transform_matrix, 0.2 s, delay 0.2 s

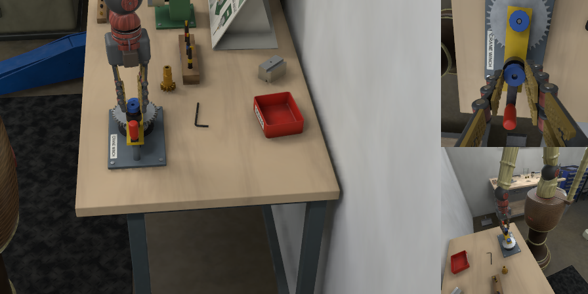R 488 -11 144, 0 -1 -100, 98 -22 0, 29. Camera 69 -1293 1181, 34 67 -66, 90 -44 1
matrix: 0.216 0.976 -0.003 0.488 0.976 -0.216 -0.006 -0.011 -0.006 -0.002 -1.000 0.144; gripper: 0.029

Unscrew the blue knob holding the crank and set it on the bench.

matrix: -0.606 0.795 -0.007 0.488 0.795 0.606 -0.001 -0.011 0.004 -0.006 -1.000 0.145; gripper: 0.020
